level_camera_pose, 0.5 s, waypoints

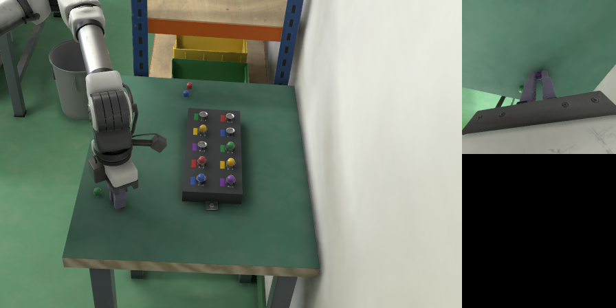R -152 883 779, 0 100 0, 51 0 -86, 13. Camera 1701, 6 69 72, 100 -8 0
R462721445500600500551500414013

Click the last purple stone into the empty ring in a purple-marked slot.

R465711448500600500551500414000
